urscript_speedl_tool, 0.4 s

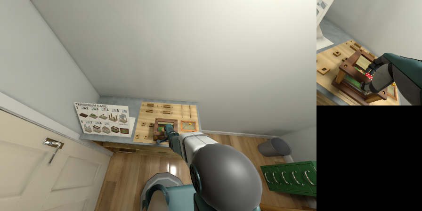R 53 741 261, -16 99 4, 9 -3 100, 36, tips 15 21 124, 21 72 126, 4 73 125. Base. Head 85 56. Camera 1755, 0 83 56, 100 0 0

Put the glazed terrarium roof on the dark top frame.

speedl(in_tool([-0.154, 0.108, -0.041, -0.01, -0.17, 0.13]), a=5)
rq_move(169)
set_thumb([0.000, -0.009, 0.001])
set_index([0.000, 0.003, 0.001])
set_middle([0.000, -0.006, 0.002])
set_base([0.000, 0.000, 0.000])
set_head([0.00, 0.00])
